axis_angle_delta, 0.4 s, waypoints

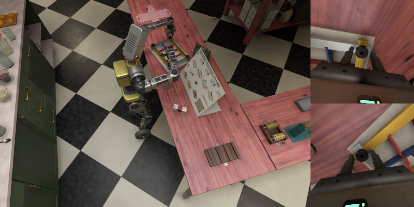R 409 97 1006, 0 0 -100, 25 97 0, 50. L 537 474 1005, 1 0 -100, 98 19 1, 50. Base. Camera -45 -1134 2547, 11 48 -87, 96 -28 -3

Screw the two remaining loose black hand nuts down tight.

right position: 0.0 -1.6 5.6; rotation: 0.13 0.35 -0.93 7.2
left position: 0.1 -2.5 5.4; rotation: 0.04 0.06 -1.00 5.8
base: 0.0 0.0 0.0
